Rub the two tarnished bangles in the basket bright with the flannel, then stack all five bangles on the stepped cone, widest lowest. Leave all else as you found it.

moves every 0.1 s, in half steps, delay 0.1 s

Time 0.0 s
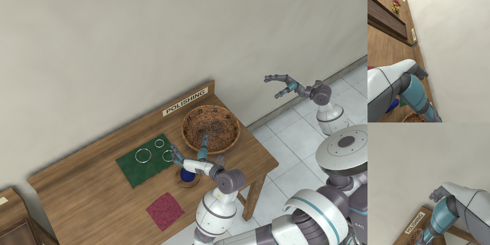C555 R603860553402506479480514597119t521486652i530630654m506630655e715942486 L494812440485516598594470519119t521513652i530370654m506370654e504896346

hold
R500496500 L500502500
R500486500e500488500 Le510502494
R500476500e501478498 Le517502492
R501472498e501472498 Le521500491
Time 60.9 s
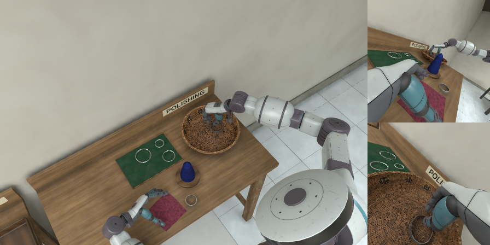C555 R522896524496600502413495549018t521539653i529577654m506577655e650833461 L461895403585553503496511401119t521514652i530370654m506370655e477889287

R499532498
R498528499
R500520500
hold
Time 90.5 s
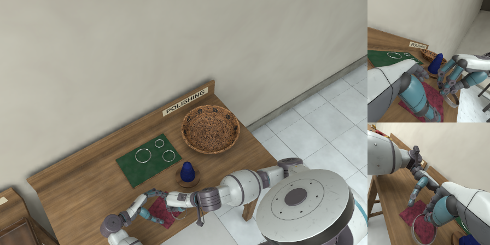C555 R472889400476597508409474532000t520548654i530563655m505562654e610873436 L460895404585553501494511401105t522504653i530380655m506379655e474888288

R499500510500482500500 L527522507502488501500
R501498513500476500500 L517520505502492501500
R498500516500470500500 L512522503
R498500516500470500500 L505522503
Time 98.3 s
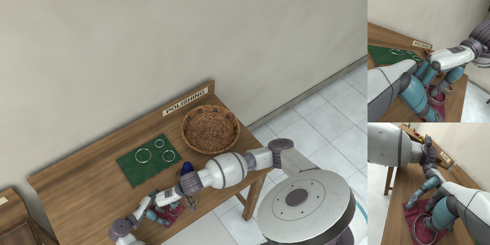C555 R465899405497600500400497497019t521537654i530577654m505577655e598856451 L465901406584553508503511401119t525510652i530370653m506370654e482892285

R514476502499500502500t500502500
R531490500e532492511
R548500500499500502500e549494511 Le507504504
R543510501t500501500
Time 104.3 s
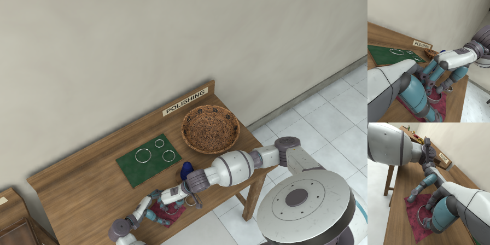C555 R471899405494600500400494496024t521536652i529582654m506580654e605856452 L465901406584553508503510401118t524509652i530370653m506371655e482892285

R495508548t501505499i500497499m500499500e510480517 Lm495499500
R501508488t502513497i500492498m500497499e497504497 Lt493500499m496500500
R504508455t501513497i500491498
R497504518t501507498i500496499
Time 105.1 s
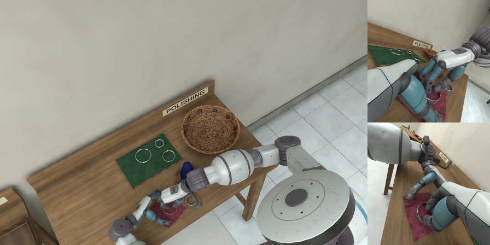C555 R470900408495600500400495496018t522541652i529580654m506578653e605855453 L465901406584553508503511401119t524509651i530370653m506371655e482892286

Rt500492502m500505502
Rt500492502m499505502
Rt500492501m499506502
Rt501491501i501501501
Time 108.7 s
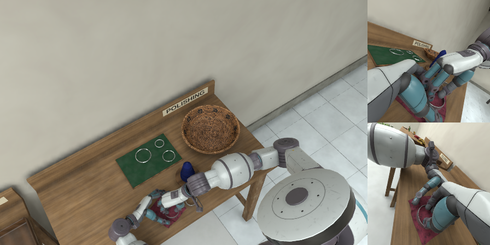C555 R471899402494600500400494496024t521537653i530581654m506580654e604857452 L465901405585553508503510401118t524508652i530370653m506369654e482892286

R499508527e506488510
R504508454t504472502e489518487
R502508476m498520504 Lm496502501
R495508548t504471502
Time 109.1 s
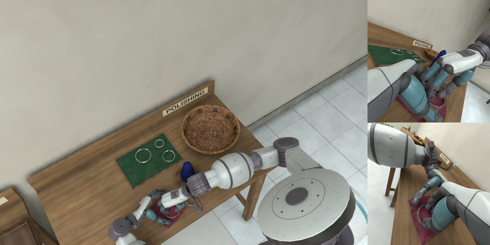C555 R471899401494600499400494496024t521537653i530581654m506580654e604856452 L465901406585553508503510401119t524509652i530370653m506370654e482892286

R497508526i501509502m497521505
R504508454t504470502
R502508476
R495508548t504469502m498522505e512480516
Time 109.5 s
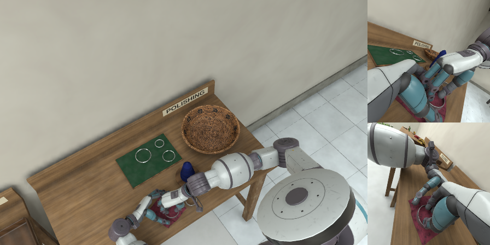C555 R471899401494600499400494496024t521537653i530581654m506580654e604856452 L465901406584553508503511401119t524509652i530370653m506370655e482892286

R497510526e506488510
R504510455t504468502m498523505e488518484
R502508476e496512493
R498508547t505467502e513484514
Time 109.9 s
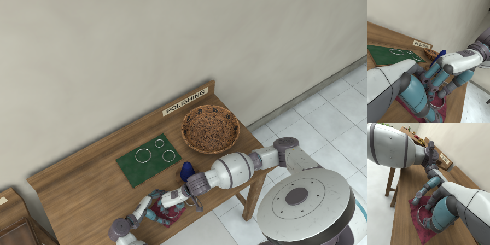C555 R471899401494600499400494496024t521537653i530581654m506580654e604856452 L465901406584553508503511401119t524509652i530370653m506370655e482892286

R499510527i500510503m497524505e507492506
R504508455t505466502e488520484 Lt493501499
R500508475e494512492 Lm496503500
R495510550t505465501i501511502m498525505e513484514
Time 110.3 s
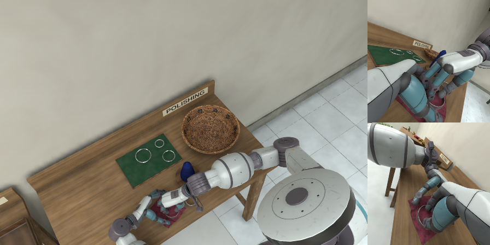C555 R471899401494600499400494496024t521536653i529580655m506580654e604856453 L465901406584553508503511401119t524509652i530370653m506370655e482892286

R497510551e511482513
R502510494
R504510470t505464501i502512501m497525505
R501510480 Lm496502501
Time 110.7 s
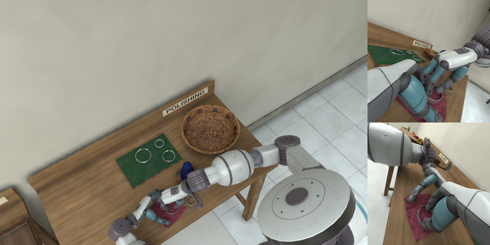C555 R470899406494600500400494496024t521536653i529580655m506581654e605854454 L465901406585553508503511401119t524509652i530370653m506371654e482892286

Ri502513501m497526505 Lm496502501
Rt505464501
Rt505463501
R500506500m496527505
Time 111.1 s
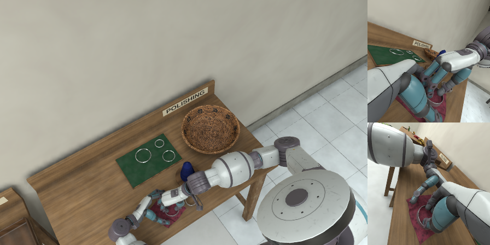C555 R471899405494600500400494496025t521536653i530581654m506580654e605855453 L465901406585553508503511401119t524508652i530370653m506370654e482892286

R500500500i502513502
Rt506462500i502513502
Ri501513502m497528504
R498506499
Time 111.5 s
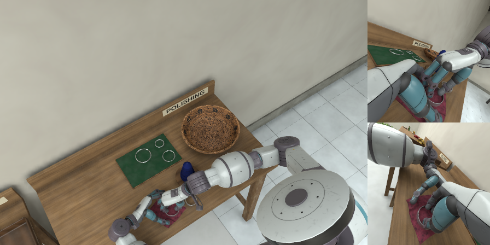C555 R471899405494600500400494496025t522536652i530582654m506580654e605855453 L465901406585553508503511401118t524508652i530370653m506370654e482892286

R498510501 Lm497503501
R498512522m497529505
R497510543
R499510502
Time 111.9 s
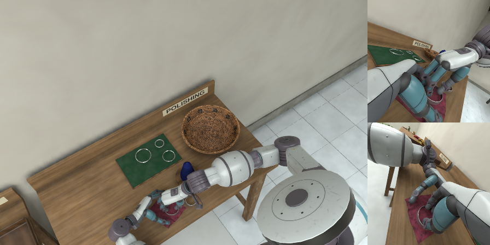C555 R470899407494600500400494496025t522536652i530582654m506580654e605855454 L465901405585553508503511401118t524508652i530370653m506369655e482892286

R505510437t505463502m497530505
R503510468 Lm496502501
R496510545i501513503e508482515
R497510534m497531505e505484512
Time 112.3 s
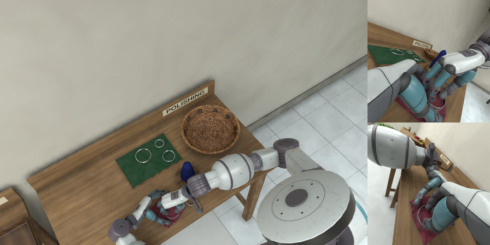C555 R471899403494600500400494496025t521536652i530582654m506581654e604857452 L465901405585553508503511401118t524507652i530370653m506369655e482892286

R505510458t506463501e487516486
R502512469e492514490
R496512545e509486513
R497512534
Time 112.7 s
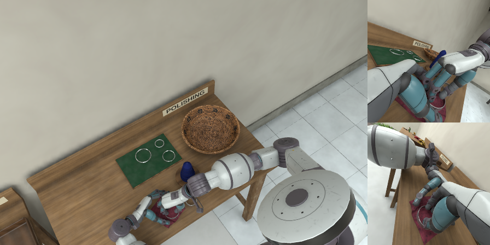C555 R471899403494600500400494496025t521537652i530582655m506581654e604856452 L465901405585553508503511401118t524508652i530370653m506369655e482892286

R505512458
R504510470m498531504
R497510543t506461501 Lm496501500
R497510532i500512501
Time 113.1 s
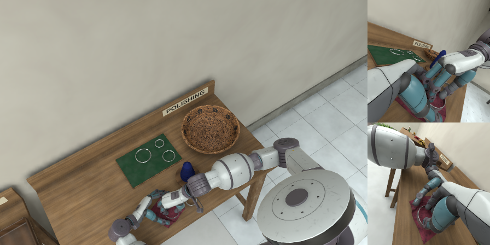C555 R471899403494600500400494496025t522537652i530582655m506582655e604856452 L465901405585553508503511401118t524508652i530370653m506369655e482892286

R505510458e487514488
R501510471t506460501m497531504
R494510544
R497510532
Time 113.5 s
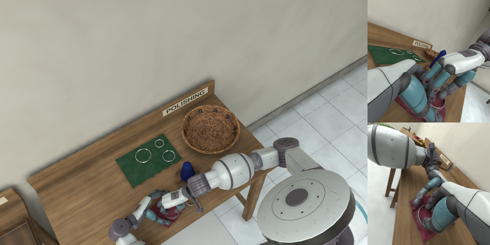C555 R471899404494600500400494496025t522537652i530582655m506582654e604856452 L465901405585553508503511401118t524508652i530370653m506369654e482892286

R505510458t506459501
R501508471i501511502
R496508545e508480515
R497510532e505484512 Lm496502501
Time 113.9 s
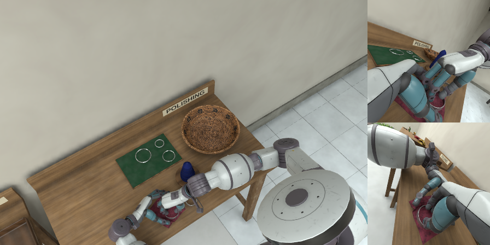C555 R471899404494600500400494496025t522537652i530582654m506582654e604857452 L465901405585553508503511401118t524508652i530370653m506369654e482892286

R505510458e487516486
R502510469t506458500e490514489 Lm496502501
R496508545e509486513
R497510532e506488510
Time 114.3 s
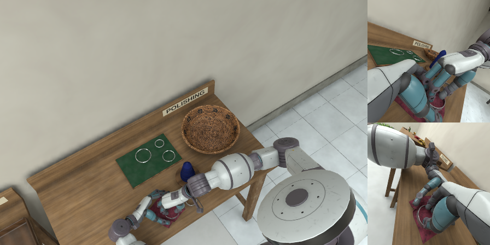C555 R471899404494600500400494496025t522537652i530582655m506582654e604856452 L465901405585553508503511401118t524508652i530370653m505369655e482892286

R504510455t507458501
R502510469t507459501i501511502
R496508545t507460501
R497510534
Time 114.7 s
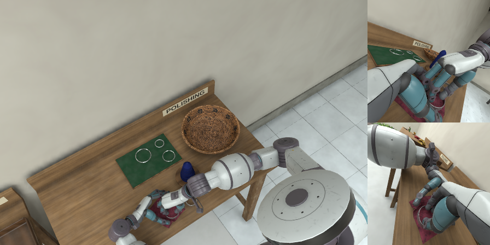C555 R471899403494600500400494496025t523536652i530581654m506582654e604856452 L465901405585553508503511401118t524508652i530370653m506369655e482892286

R505510458t506460501
R504510470i501513502m496531504
R496510545e510482515 Lm496501500
R497510532t506461501i502513502e505484512
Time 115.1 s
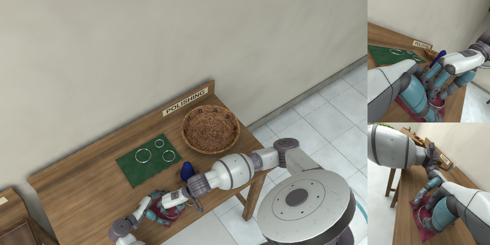C555 R471899403494600500400494496025t523536652i530581654m506582654e604856452 L465901405585553508503511401118t524508652i530370653m506369655e482892286

R503510457t505461501e487516486
R502510469e492514490
R496510545t505460501e511486513 Lt492498500
R497510534i502514503
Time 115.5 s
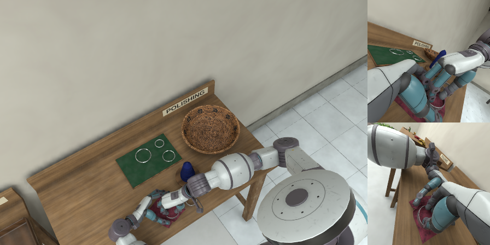C555 R471899403494600500400494496025t522537652i530581654m506582654e604856453 L465901405585553508503511401118t524508652i530370653m506369654e482892286

R504510455m496530505
R503510449
R499510504 Lm496501501
R497510532
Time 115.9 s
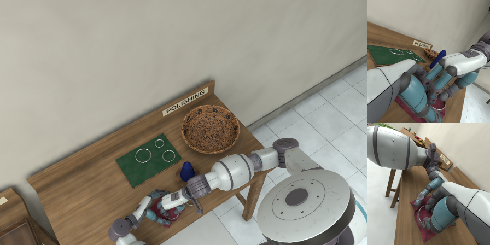C555 R471899401494600500400494496025t522537652i530581655m506583655e604857452 L465901405585553508503510401118t524508652i530370653m506369654e482892286

R500510523i502515502m495529505
Rm495529504
hold
Rt504459500i502515501
